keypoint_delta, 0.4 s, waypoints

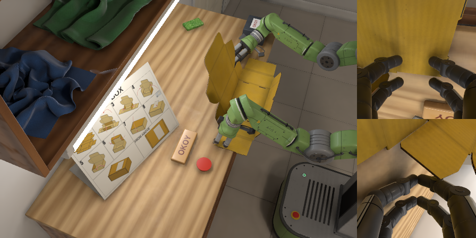R 243 1111 1144, -73 47 -50, -20 -84 -50, 0, tips 19 -4 147, 18 9 147, -18 6 147, -18 -6 147. L 176 1116 737, -14 97 22, -35 16 -92, 36, tips 19 24 144, 18 -28 146, -18 -27 146, -18 27 147. Base. Camera 1999, 0 81 59, 100 0 0

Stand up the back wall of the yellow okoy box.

R532499479528508473528507473t500504498i500496498m500494497r500506497 L501518495488505470513492534t500534504i500500500m500500500r500501500 B500500499
